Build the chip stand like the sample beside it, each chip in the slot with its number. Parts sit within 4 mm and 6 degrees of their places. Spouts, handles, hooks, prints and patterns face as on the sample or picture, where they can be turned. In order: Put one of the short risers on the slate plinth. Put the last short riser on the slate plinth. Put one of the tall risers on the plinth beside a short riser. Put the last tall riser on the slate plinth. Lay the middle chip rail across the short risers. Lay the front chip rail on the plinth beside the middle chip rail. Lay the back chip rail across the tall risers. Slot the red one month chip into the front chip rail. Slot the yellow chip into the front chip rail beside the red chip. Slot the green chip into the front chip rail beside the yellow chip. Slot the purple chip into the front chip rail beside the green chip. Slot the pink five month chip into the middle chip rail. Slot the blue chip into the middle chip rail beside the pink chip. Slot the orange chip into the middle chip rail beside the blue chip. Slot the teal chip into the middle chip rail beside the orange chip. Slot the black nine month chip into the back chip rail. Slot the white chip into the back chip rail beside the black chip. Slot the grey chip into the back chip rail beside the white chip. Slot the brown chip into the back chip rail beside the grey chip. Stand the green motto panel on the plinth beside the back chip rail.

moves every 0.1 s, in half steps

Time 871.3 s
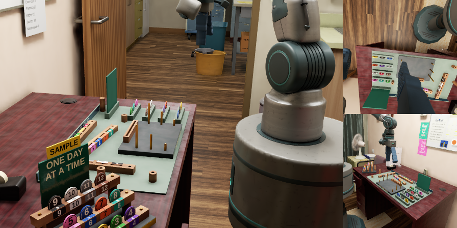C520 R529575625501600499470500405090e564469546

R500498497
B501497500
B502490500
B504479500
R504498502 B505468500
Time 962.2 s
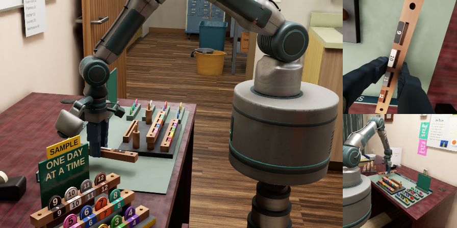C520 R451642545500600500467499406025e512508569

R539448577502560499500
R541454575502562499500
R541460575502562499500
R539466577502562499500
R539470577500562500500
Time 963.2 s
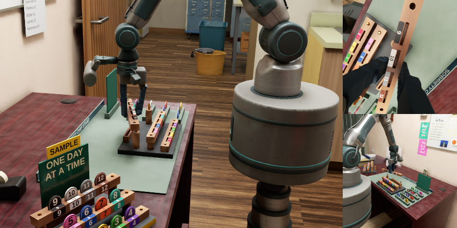C520 R470626584500600500401500487025e528484591

R544490583502548499500
R537498571502536499500
R526508548502518499500
R516514529
R509512511
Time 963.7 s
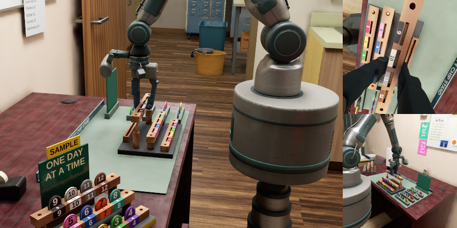C520 R478626599501600500401501514025e530482599

R503502503501500502500
hold
hold
hold
R503500500
R502504499
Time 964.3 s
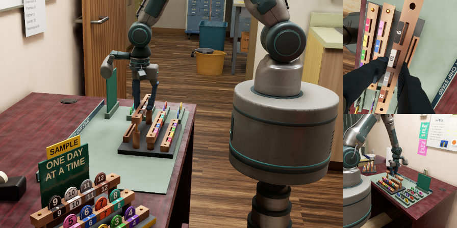C520 R478627599500600501401500514025e530482599

R502508499
R500508500
R501510502
R501508502
R503508500
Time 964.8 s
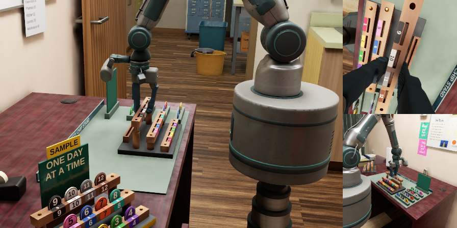C520 R478630599500600501401500514025e528484599

R503508500
R503510500
R501508502
R501508502
R503508500
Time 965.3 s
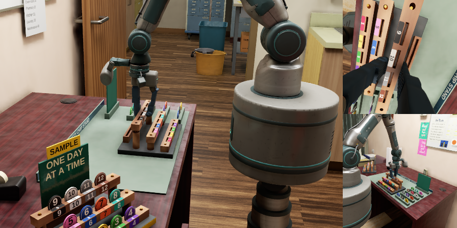C520 R478633599500600501401500514025e526486599

R503508500
R503508500
R501506502
hold
hold
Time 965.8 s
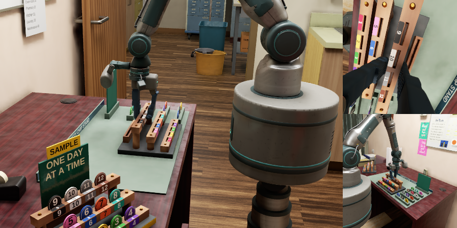C520 R478635599500600501401500514025e524487599

R503498500
hold
hold
hold
hold
R503500500
hold
hold
R503498500
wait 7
R501498502500500500510
R501498502500500500507
hold
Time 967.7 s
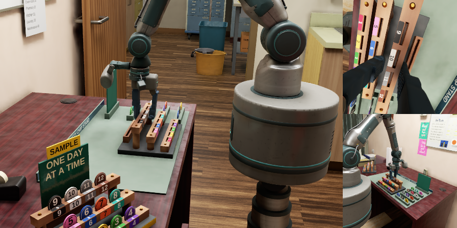C520 R478635599500600501401500514035e524487599

hold
hold
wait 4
R498496501
R498486501
R501470502
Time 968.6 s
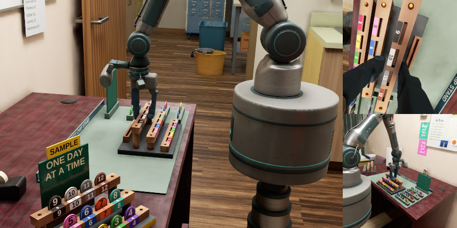C520 R477634599500600501401500514033e524487599

R504440505
R503416507500500503480
R505410519501498502500
R507420533500492500500
R507444543499474498500
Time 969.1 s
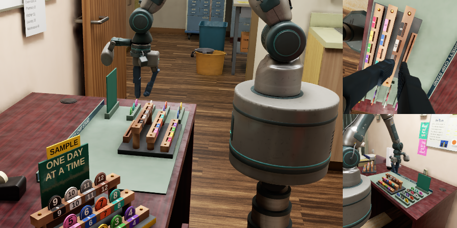C520 R478615604499600501400499510013e537477601

R507468546499456498500
R507486546502444499500
R507496546502438499500
R508502545500436500500
R507508543500434500500
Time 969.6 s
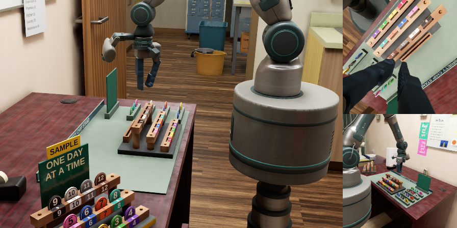C520 R479613615500600500409500459013e540475606

R507510541500434500500
R508512538502434499500
R506514536500436500500
R505514535501436502500
R505514535501436502500
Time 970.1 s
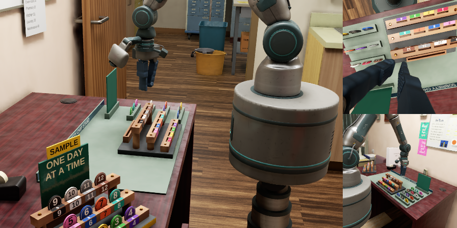C520 R480617625500600500446500416013e538477611

R507514533502434499500
R507516533502434499500
R505516532500434500500
R507518531500436500500
R505518532500436500500
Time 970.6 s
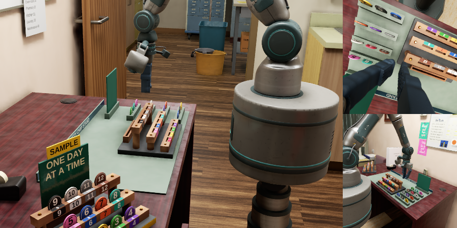C520 R482622633500600500500500400013e536480616

R505518532502434499500
R505516532500434500500
R507518531500434500500
R505518532501436502500
R504520533503436500500
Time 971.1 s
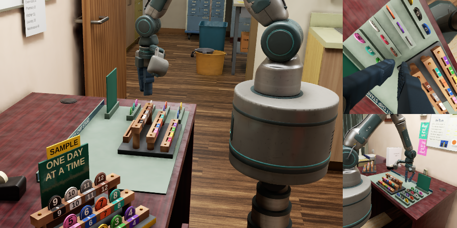C520 R482627641500600500555500417013e533483622

R507520533502436499500
R505522535500434500500
R506522536500434500500
R508524538500436500500
R506524539503438500500
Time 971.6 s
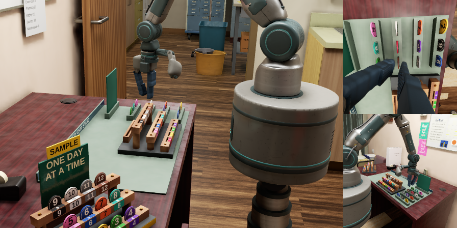C520 R484633651501600499592499460013e530487628

R506524539501444502500
R506522539500452500500
R507520533500472500500
R503518526
R503510513
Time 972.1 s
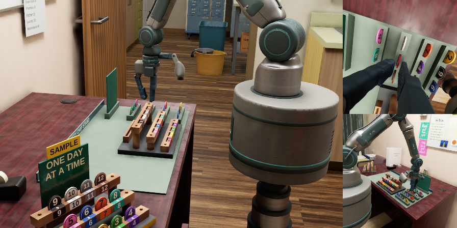C520 R485639659500600499599499487013e528492635

R503502503503500500500
hold
hold
R502498499
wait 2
R500498497
hold
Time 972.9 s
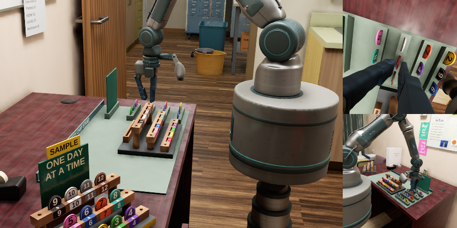C520 R485639659500600500599500487013e528493635

hold
hold
R502504499
R500514497
R500530497499500498500
R499538498
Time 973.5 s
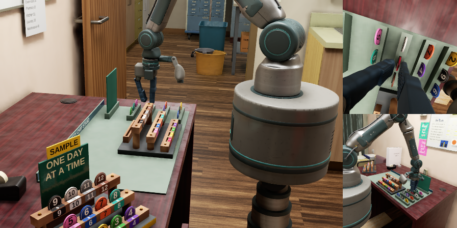C520 R484643659501600500599499487013e526495636

R497534500
R499522498
R500510497
hold
hold
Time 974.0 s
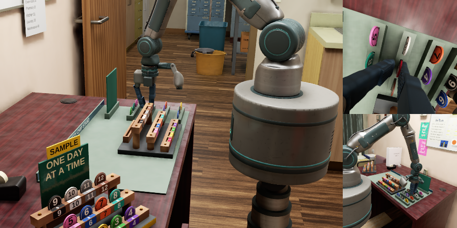C520 R484648659501600500599499487013e523499638

R502498499498500501487
hold
hold
hold
hold
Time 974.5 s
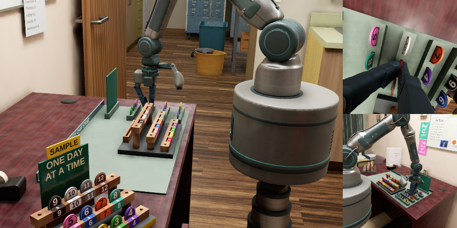C520 R484649659501600499599499487002e523499638

hold
R500486500
R502474499
R502456496
R504440492
R505420478
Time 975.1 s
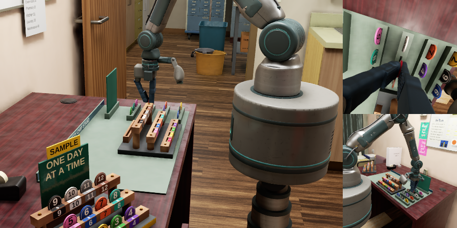C520 R484641659501600499599499487002e527494636

R510410458
R517420432
R522440413
R525466397500500500500
R527484390
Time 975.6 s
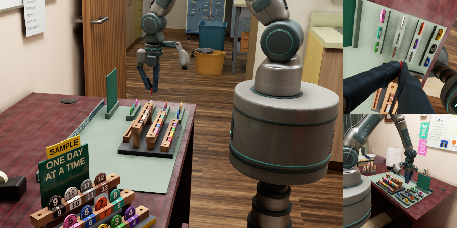C520 R488624641500600500599500486002e537480622

R528500389
R527508390
R527516390
R527520390
R527524390
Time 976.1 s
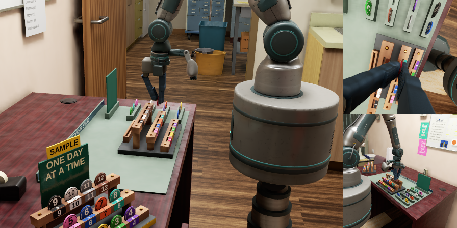C520 R495627614500600501599500486002e538477607

R527526393
R527530393
R526532396
R524534400
R522534413
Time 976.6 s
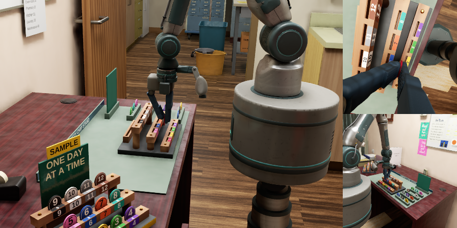C520 R501634588500600501599500487002e533480591

R516532438
R511526466
R506514488
hold
R503498500500500500500
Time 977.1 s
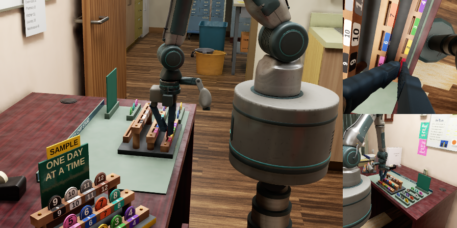C520 R503640579500600500599500487002e530484585

hold
R500498500
hold
R501500502
R501504502
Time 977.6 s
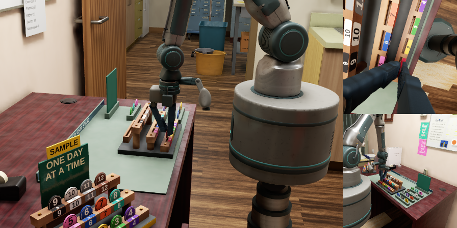C520 R503640579501600500599499487002e529484585

R501508502
R501510502
R501510502
R501508502
R501508502500500500507
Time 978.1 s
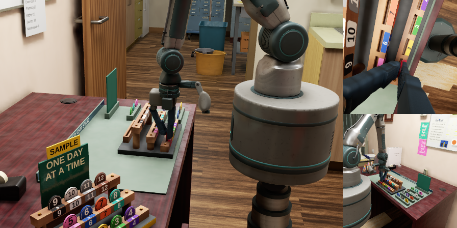C520 R503643579501600500599499487002e527486584

R503508500
R503506500
hold
R501500502
hold
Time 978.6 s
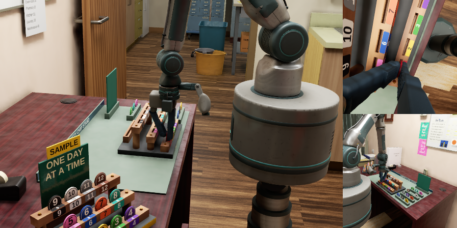C520 R503644579501600500599499487002e526487584

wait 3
R501498502
hold
hold
R503498500
R503498500500500500510
hold
R504500502
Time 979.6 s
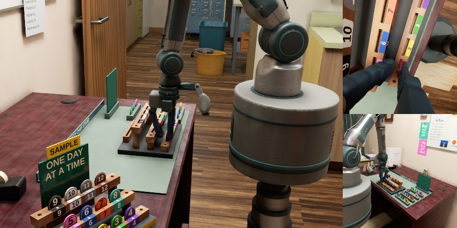C520 R503644579501600500599499487014e526487584

R506498501
hold
R503498500500500500493
hold
hold
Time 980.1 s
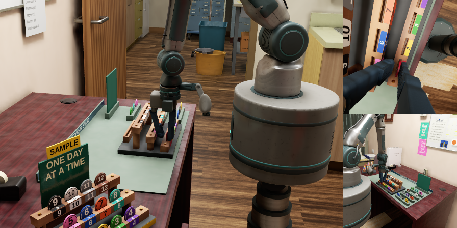C520 R503644579501600500599499487008e526487584

R501498502
hold
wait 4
R503498503
hold
hold
